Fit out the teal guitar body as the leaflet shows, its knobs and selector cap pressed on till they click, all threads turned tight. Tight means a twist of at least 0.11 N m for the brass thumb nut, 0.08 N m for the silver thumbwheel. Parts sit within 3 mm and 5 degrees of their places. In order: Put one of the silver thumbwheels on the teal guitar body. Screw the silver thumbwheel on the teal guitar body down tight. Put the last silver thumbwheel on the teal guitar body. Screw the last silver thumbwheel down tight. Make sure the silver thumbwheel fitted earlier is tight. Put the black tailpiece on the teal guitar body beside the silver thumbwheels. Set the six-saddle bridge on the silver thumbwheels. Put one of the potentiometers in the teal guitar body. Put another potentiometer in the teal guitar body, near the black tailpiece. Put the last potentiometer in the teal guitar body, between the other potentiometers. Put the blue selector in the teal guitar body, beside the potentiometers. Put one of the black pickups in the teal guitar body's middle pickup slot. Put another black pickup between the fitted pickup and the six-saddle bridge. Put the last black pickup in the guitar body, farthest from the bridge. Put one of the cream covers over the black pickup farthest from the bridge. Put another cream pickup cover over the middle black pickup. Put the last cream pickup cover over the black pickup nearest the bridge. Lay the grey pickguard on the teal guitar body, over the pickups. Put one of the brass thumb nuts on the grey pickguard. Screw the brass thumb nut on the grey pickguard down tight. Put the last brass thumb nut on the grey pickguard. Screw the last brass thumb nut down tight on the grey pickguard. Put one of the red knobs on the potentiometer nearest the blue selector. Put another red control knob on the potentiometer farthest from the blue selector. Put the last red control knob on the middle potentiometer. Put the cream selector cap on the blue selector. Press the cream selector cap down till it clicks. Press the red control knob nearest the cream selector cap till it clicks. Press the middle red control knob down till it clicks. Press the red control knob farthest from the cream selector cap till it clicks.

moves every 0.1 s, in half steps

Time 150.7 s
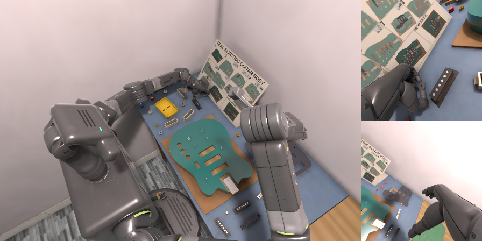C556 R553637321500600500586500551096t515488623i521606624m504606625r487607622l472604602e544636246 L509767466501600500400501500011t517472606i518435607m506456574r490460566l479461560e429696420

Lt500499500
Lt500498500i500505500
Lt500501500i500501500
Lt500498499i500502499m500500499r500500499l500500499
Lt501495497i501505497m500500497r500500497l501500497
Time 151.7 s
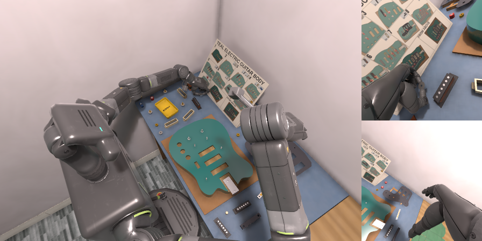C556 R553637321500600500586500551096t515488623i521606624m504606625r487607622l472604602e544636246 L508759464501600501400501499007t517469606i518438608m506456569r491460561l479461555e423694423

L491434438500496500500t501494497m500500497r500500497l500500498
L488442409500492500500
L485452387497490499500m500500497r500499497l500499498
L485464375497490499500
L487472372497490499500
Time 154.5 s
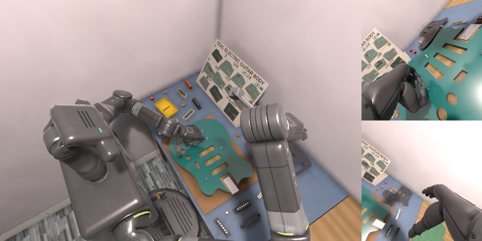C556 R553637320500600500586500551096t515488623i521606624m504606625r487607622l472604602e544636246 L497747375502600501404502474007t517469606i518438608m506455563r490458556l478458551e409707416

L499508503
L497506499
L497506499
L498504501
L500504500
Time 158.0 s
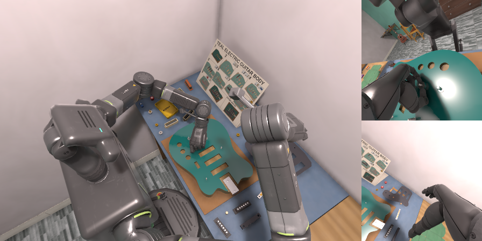C556 R553637320500600500586500551096t515488623i521606624m504606625r487607622l472604602e544636246 L498754374501600498533502594007t518469606i518438608m506455563r490457556l478458551e442685420

L495500497502606499500
L496500499503606501500
L496500499501596502500e560488458
L496500501501580502500
L496500501502556499500
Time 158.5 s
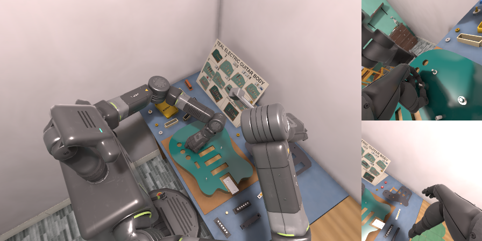C556 R553637320500600500586500551096t515488623i521606624m504606625r487607622l472604602e544636246 L497754373499600498595502531007t518469606i518438608m506455563r490457556l478458551e460682409

L498500501502528499500
L499500503
hold
hold
Lt501496498i501506497
Lt500499500i500501500
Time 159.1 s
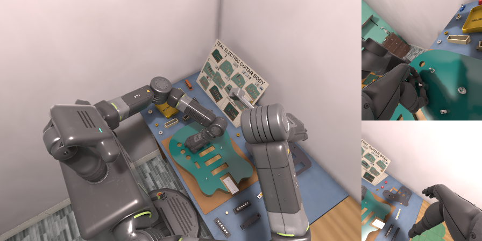C556 R553637320500600500586500551096t515488623i521606624m504606625r487607622l472604602e544636246 L497754373498600499599502513007t517469606i518438608m506455563r490457556l478458551e461681408

L499500503500498500500t500501500i500499500
L498500501500496500500t500502500i500499500
L497498499500492500500t500503500i500498500
L497496499500484500500t500503501i500498500
L498494501499468498500t500504500i500495499m500501503r500501502l500501502
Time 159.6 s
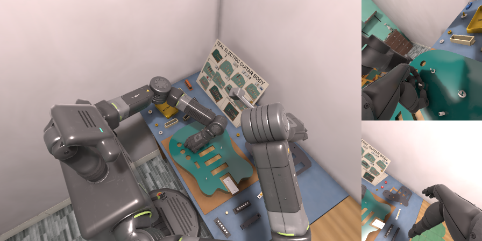C556 R553637320500600500586500551096t515488623i521606624m504606625r487607622l472604602e544636246 L497754373498600499598502519011t517472606i518435608m506455563r490457556l478458551e460682409

L498490501499448498500m500501507r500501504l500501503e476500522
L499484503502422499500m500501508l501503504e458498534
L499480503502398499500m500500506r500501507l501502505e437502545
L499484503501386497500m500500505r500501505l500500503e420504551
L499492503502384499500r500501505l500500503e411502549
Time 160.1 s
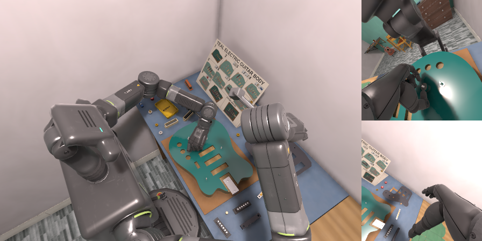C556 R553637320500600500586500551096t515488623i521606624m504606625r487607622l472604602e544636246 L498751374500600501548499588016t517475606i518431607m506457573r490459564l479460557e447682419

L499496503500384500500e405500545
L499496503499386498500l500500502
L499496503499392498500l500500502
L498500501499400498500
L498500501499410498500e440486517
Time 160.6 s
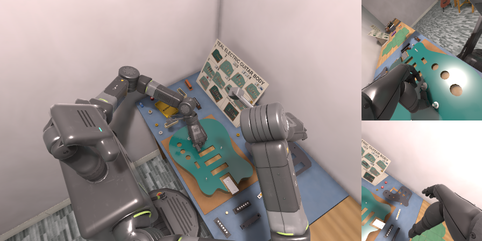C556 R553637320500600500586500551096t515488623i521606624m504606625r487607622l472604602e544636246 L498750375500600501460499592016t517475606i518431607m506457574r490460566l478461559e424681428

L497498499499420498500
L497496497499424498500e451524499
L497500497497422499500e445562484
L496502501500416500500e446586469
L497504503500410500500
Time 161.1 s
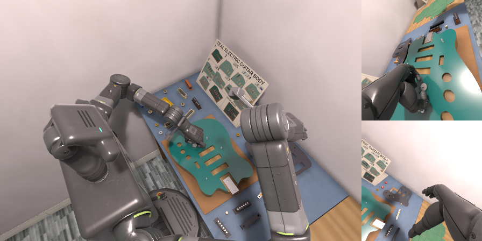C556 R553637320500600500586500551096t515488623i521606624m504606625r487607622l472604602e544636246 L497751375500600500409500541016t517475606i518431607m506457574r490460566l478461560e410690426

L496510501502402499500
L500514500502396499500
L500512500501406497500
L498508501502428499500
L497506499503458501500
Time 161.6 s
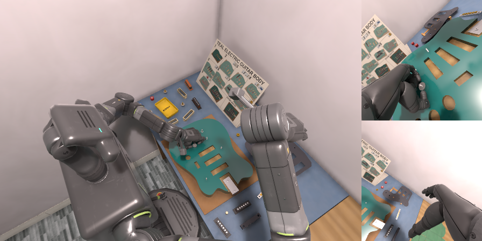C556 R553637320500600500586500551096t515488623i521606624m504606625r487607622l472604602e544636246 L497754375501600500410500457016t517475606i518431607m506457574r490460566l478461560e410709414

hold
L497500499500496500500
L498498501500500500500
Lt500498500i499501500
Lt500495500i500504501
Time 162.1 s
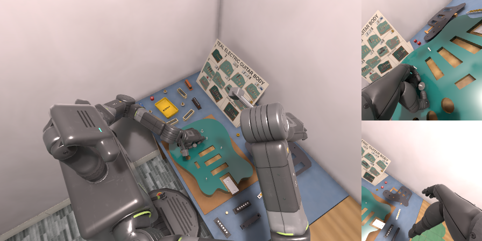C556 R553637320500600500586500551096t515488623i521606624m504606625r487607622l472604602e544636246 L497754375501600500411501454015t517474606i517431607m506457574r490460566l478461560e412711412

hold
L499500498500502500500i500504500
L499498498500504500500t500503500i501505500
L500498500500510500500i501505500
L500498500500516500500i501505500
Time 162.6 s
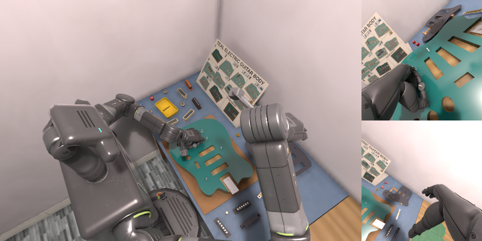C556 R553637320500600500586500551096t515488623i521606624m504606625r487607622l472604602e544636246 L497754375500600500410501457011t517473606i518437608m506457574r490460566l478461560e411710413

L500500500500530500500i500503500
L499498498500548500500t500497499i500502498
L497498499500572500500t501493498i501505497m500500497r500500497l501500497
L497500499500592500500t501490497i502508495
L499498498500598500500m500500497
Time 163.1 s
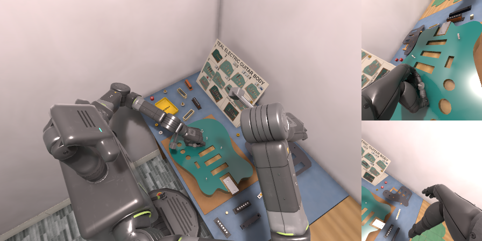C556 R553637320500600500586500551096t515488623i521606624m504606625r487607622l472604602e544636246 L498754375500600501402500518007t518470606i519439607m506457571r491460563l479461557e408699421

L499498496498594501500t500492498i501510496m500500497r500500497l501500498e530418543
L499498496498588501500t500492497m500500497l500500498e552410538
L499498498500578500500m500500497r500500497l500500498e553430523
L500498500500574500500i502511495m500500497r499500497l500500498
L499500498500578500500
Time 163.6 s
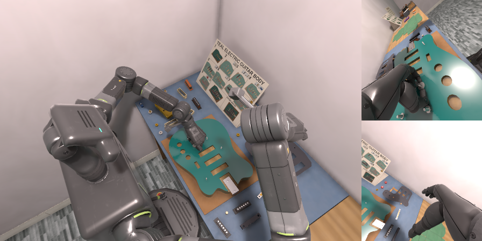C556 R553637320500600500586500551096t515488623i521606624m504606625r487607622l472604602e544636246 L498754375500600501436499577007t518469606i518438608m506457567r490460560l479461554e419682428

L499500498500586500500m500500497r500499497l500499498
L499498498500594500500
L499498496500600500500
L497498497500606500500m500499498r499499499l500499499e588504468
L497498497501608502500
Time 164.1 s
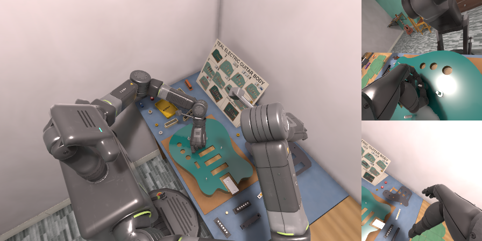C556 R553637320500600500586500551096t515488623i521606624m504606625r487607622l472604602e544636246 L498754374501600500526500596007t518469606i518438608m506456564r490459557l478459552e437684423

L497498497501608502500
L495498497501608502500m500499499r500499499l500499499e584492454
L496498499503602501500e577478459
L496498499503584501500
L496498501501558502500
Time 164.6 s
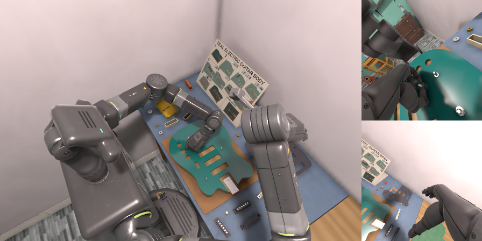C556 R553637320500600500586500551096t515488623i521606624m504606625r487607622l472604602e544636246 L497754374500600500591500542007t518469607i518438608m506455562r490458556l478458551e456681413

L498498501500532500500
hold
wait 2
Lt500496498i501507497
Lt500499499i500502499
L498498501502498499500t500501500i500499500
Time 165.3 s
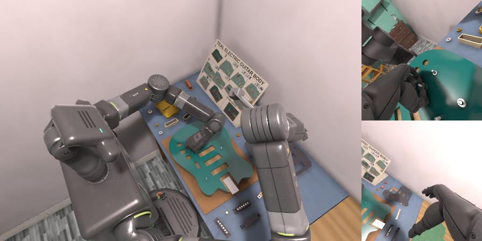C556 R553637320500600500586500551096t515488623i521606624m504606625r487607622l472604602e544636246 L497754374500600500594500534008t518469607i518438609m506455562r490458556l478458551e458681411

L498498501500496500500t500502500i500499500
L498498501500492500500t500503500i500498500
L497496499500484500500t500503500i500498500
L497492499500468500500t499505500i499494499m500501503r500501502l500501501e485496513
L498490501500448500500t499503500m500501506r500503503l501502505e475498521
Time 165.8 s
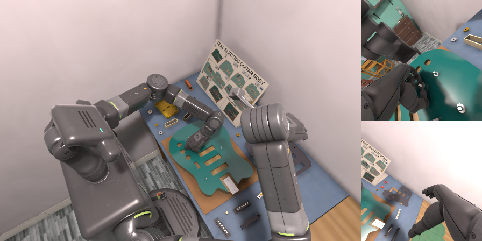C556 R553637320500600500586500551096t515488623i521606624m504606625r487607622l472604602e544636246 L498753374500600500588500547014t517473607i517434609m506455563r490458556l478458551e456681413

L499486503500422500500i500497499r500501506l500501503e450500535
L498484501500398500500m500500506r500501504l501502506e427502546
L499486503499386498500i500501500m500500506r500500503e411498551
L499490503499384498500r500500502
L499494503497384499500m500501503r500500502l500500502
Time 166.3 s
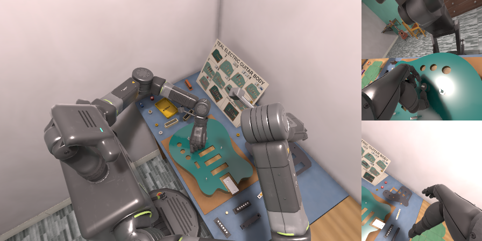C556 R553637320500600500586500551096t515488623i521606624m504606625r487607622l472604602e544636246 L498751374500600501517499598016t517475607i517431608m506456573r490460562l479461558e438680424

L499498503499386498500r500500502
L499498503499402498500m500500501r500500502e428484523
L498498501499416498500r500500502
L497498499499424498500r500500502e450504508
L497498497497426499500e446538496
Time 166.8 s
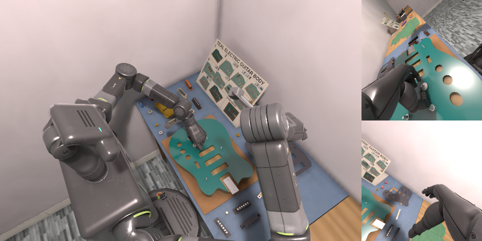C556 R553637320500600500586500551096t515488623i521606624m504606625r487607622l472604602e544636246 L498750375500600501436499577016t517475607i517431608m506456574r490460565l478461559e419679429

L497498497498424501500e445562486
L498498501500422500500e449580472
L497500503502414499500e459584463
L497502503502406499500
L498508501502398499500
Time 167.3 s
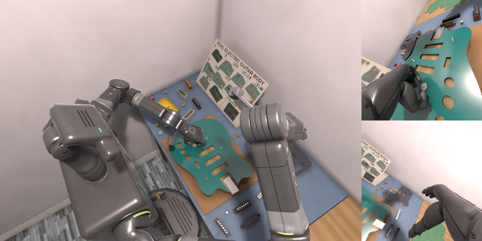C556 R553636320500600500586500551096t515488623i521606624m504606625r487607622l472604602e544636246 L497751375500600500401500511016t517475606i517431608m506456574r490460566l478461559e408697422

L499514498502390499500
L497514499502398499500
L497510499502420499500
L497508499503448501500e530538463
L497504499501478502500
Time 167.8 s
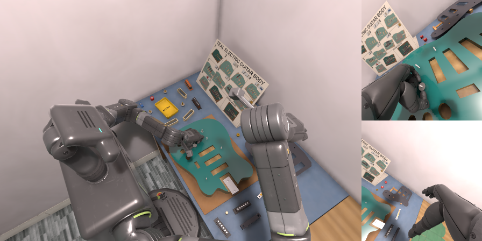C556 R553637320500600500586500551096t515488623i521606624m504606625r487607622l472604602e544636246 L497754375501600500420501440016t517475606i517431608m506456574r490460566l478461559e414715408

L497500499501494502500
hold
hold
L500500500500502500500t501495500i501505500
hold
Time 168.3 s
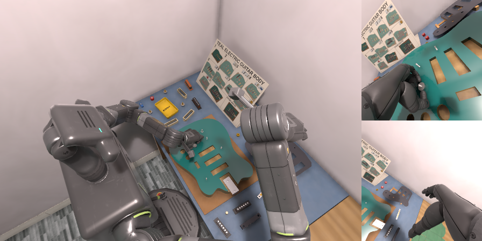C556 R553637320500600500586500551096t515488623i521606624m504606625r487607622l472604602e544636246 L497754375500600500423500436013t517473607i517434608m506456574r490460566l478461559e415716408

L498498501500502500500i501505500
L497498499500506500500t500502500i500505500
L498498501500512500500i500505500
L500498500500518500500i500501500
L499498498500534500500t500497499i501503498m500500499r500500499
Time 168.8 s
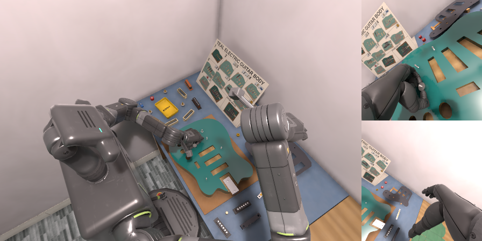C556 R553637320500600500586500551096t515488623i521606624m504606625r487607622l472604602e544636246 L497754375500600500417500445011t517474607i518438608m506456574r490460566l478461559e414714409

L499498498500552500500t500493497i501506496m500500497r500500497l501500497
L500498500500576500500t501490496i502508495
L499498498500594500500m500500497r500500497e472426557
L499498498500598500500t501491497i502510496m500500497r500500497l501499498
L499498498498594501500m500500497l501499498
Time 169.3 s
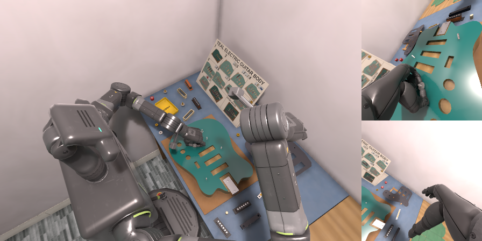C556 R553637321500600500586500551096t515488623i521606624m504606625r487607622l472604602e544636246 L497754375499600501402499518007t518469606i519438608m506456570r490460562l479460556e408699421

L499498498497590499500m500500497r500500497l500500498e520430538
L499500498497584499500m500500497r500500497l500500498
L499500498500578500500
L499500498500580500500m500500497r500499497l500499498
L499500498500582500500
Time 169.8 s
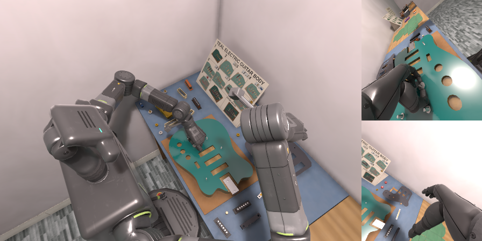C556 R553637320500600500586500551096t515488623i521606624m504606625r487607622l472604602e544636246 L498754375500600500435500576007t518469607i519439608m506456566r490460559l479460553e417687427

L499500498500588500500m500500497l500499498
L499500496501598502500
L497500497501604502500t499493496m500499498r499499499l500499499
L497500497501608502500
L497500497501608502500e593496462
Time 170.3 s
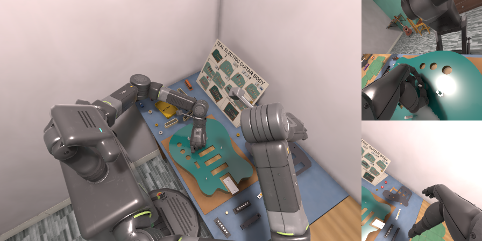C556 R553637320500600500586500551096t515488623i521606624m504606625r487607622l472604602e544636246 L498754374501600500529500596007t518469607i519438608m506455562r490459556l478458551e436688422

L497500497500608500500r500498499
L496500499502598499500e580484462
L496500499503578501500
L498500501503554501500
L498500501503526501500
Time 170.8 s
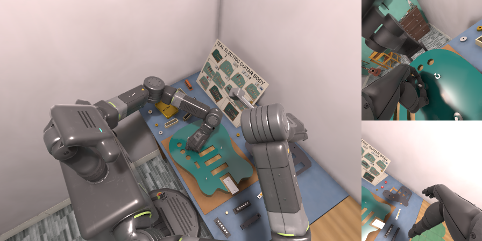C556 R553637320500600500586500551096t515488623i521606624m504606625r487607622l472604602e544636246 L497754374501600499584500555007t518469607i519438608m506455562r490457556l478458551e453685413

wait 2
Lt500496498i501506497
Lt500499500i500501500
L498500501500498500500t500501500i500499500
L498498501500496500500t500502500i500498500
L498498501500492500500t500503500i500498500
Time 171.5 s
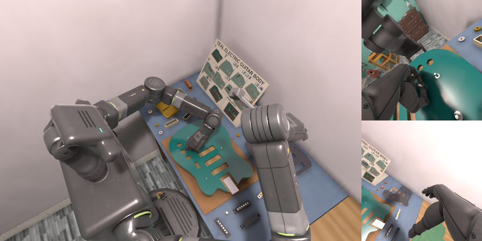C556 R553637320500600500586500551096t515488623i521606624m504606625r487607622l472604602e544636246 L498754374500600500583500555009t518470607i519437609m506455562r490457556l478458551e453685413

L498496501500486500500t500503500i500498500e495496506
L498492501500470500500t499504500i499494500m500501504r500501502l500501501
L498488501500450500500i499496499m500502507r500502506l500501503
L497486499500422500500m500501509r500501505l500501503e442500535
L498484501500398500500r500501503l501502506e420498544
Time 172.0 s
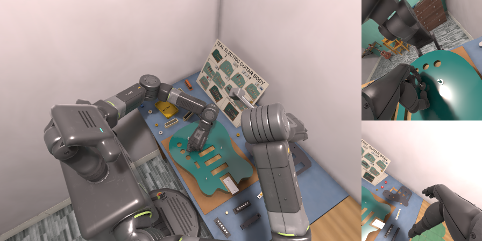C556 R553637320500600500586500551096t515488623i521606624m504606625r487607622l472604602e544636246 L498753374500600501563500577015t517475607i518431608m506457567r490459559l478459553e446685418

L499486503499386498500m500500505r500502504l500501503e405498545
L497490503499384498500m500500503l500500503e401496540
L497496503499390498500l500500502e409492531
L499498503499396498500r500500502
L498498501497404499500
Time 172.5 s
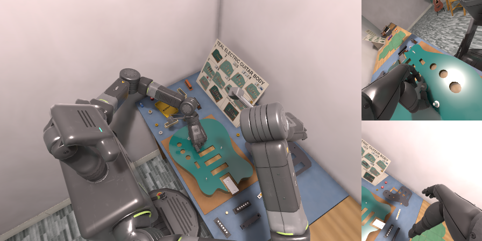C556 R553637320500600500586500551096t515488623i521606624m504606625r487607622l472604602e544636246 L498751375500600501467499594016t517475607i518431608m506457574r490461564l478460558e422683427

L497498499497412499500l501500501e443506506
L497498497499416498500r500499501e444540490
L497500497499414498500e443576472
L498502501500410500500e451590459
L497506503500404500500
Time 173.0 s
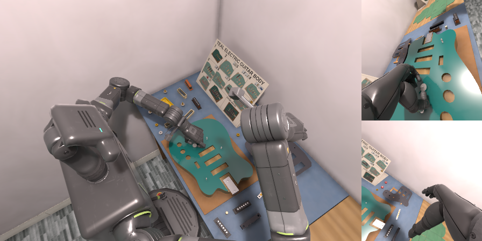C556 R553637320500600500586500551096t515488623i521606624m504606625r487607622l472604602e544636246 L497751375500600500409500541016t517475607i518431608m506457574r490460566l479461559e408696423

L499512503502394499500
L498514501502396499500
L498512501502414499500
L498508501502444499500
L497504499501474502500
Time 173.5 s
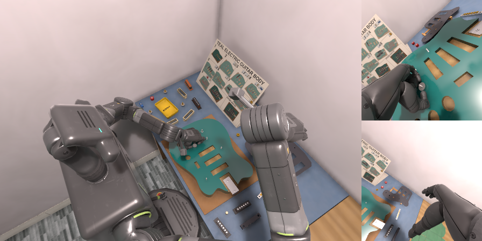C556 R553637320500600500586500551096t515488623i521606624m504606625r487607622l472604602e544636246 L497754375501600500409501459016t517475607i518431608m506457574r490460566l479460559e409714410

hold
hold
hold
Lt500495500i500505500
L500498500500502500500
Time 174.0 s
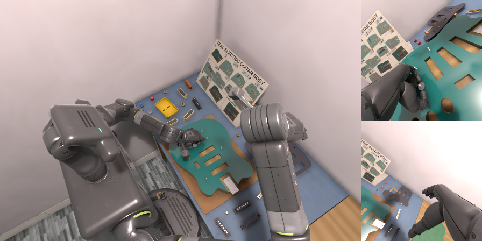C556 R553637320500600500586500551096t515488623i521606624m504606625r487607622l472604602e544636246 L497754375500600500411500454013t517473607i517434608m506457574r490460566l479460559e410715409

L500498500500504500500i500505500
L498498501502506499500i500505500
L498498501502510499500t500503499i501505500
L500498500500518500500i500502500
L500500500500534500500t500498498i501502498
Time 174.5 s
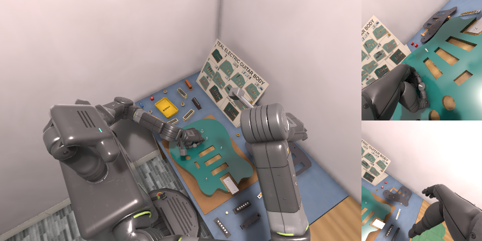C556 R553637320500600500586500551096t515488623i521606624m504606625r487607622l472604602e544636246 L497754375500600500407500465011t517474606i518438608m506457574r490460566l479460559e409713411

L499500498500552500500t500493498i501505497m500500497r500500497l500500498e485456538
L499500498500576500500t501494499i501504498
L499498496498594501500t500497500m500500497r500500497l501500497
L499498496498598501500i501505498m500500497r500500497
L501500496498596501500t500496498i501507497m500500497r500500497l501499498e535420543
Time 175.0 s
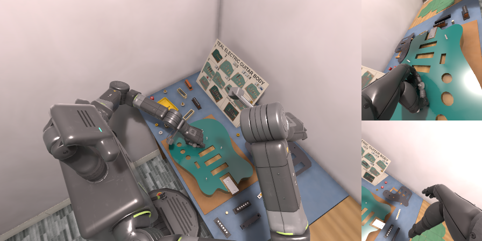C556 R553637321500600500586500551096t515488623i521606624m504606625r487607622l472604602e544636246 L498754375500600500408500540008t517470606i518438608m507457570r490460562l479460556e408697422

L501500496500590500500t501495498m500500497r500500497l500500498e554416539
L499498498500580500500t501494497i501508497m500500497r500500497l500500498
L499498498500580500500t501493497i502509496m500500497l500500498
L499498496500586500500t500493496m500500497r500499497l500499498
L499498496500594500500i502510495m500500497l500499498
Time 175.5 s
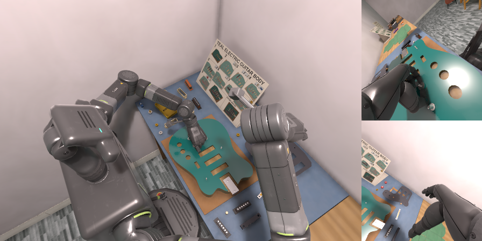C556 R553637320500600500586500551096t515488623i521606624m504606625r487607622l472604602e544636246 L498754375501600501463499593007t518469606i519438608m507457565r490460558l479459553e421686427

L499498496500602500500m500499498l500499498e581504478
L496498495501606502500
L496498495501608502500i501509496m500499499r499499499l500499499
L496498495501608502500
L494498495501608502500e589488457
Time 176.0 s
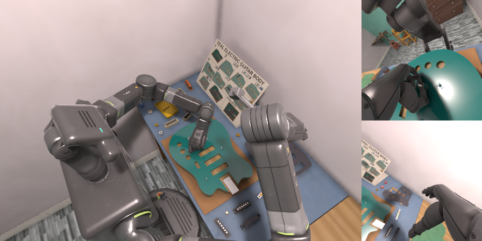C556 R553637320500600500586500551096t515488623i521606624m504606625r487607622l472604602e544636246 L498754374501600500555500583008t518469606i518438608m507455563r490459556l478458551e443687419

L495498497501606502500r500498499e583478457
L495498497503592501500
L495498497502570499500
L497498499500542500500
hold
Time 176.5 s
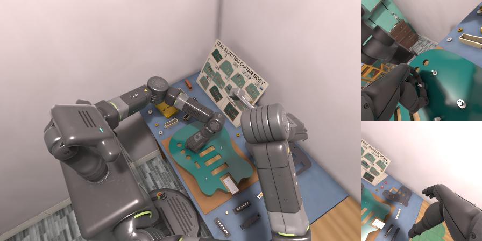C556 R553637320500600500586500551096t515488623i521606624m504606625r487607622l472604602e544636246 L497754374500600500594500534008t518469606i518438608m507455563r490457556l478458551e457683411

hold
hold
Lt500494497i502508496
L497498499t500498499i501504499
Lt500501500i499500500
L497498499500496500500i499499500
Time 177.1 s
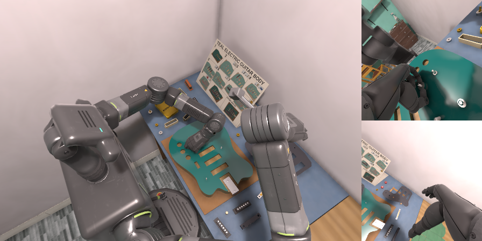C556 R553637320500600500586500551096t515488623i521606624m504606625r487607622l472604602e544636246 L497754373500600500594500535008t518469606i518438608m507455563r490457556l478458551e457684411

L498498501500492500500t500502500i500498500
L498496501500486500500t500503500i500497500e495494506
L498492501500468500500t499505500i499495500m500500501
L498490501500448500500m500501505r500501502l500500503
L499488503499424498500t499502500m500500506r500502506l501502505
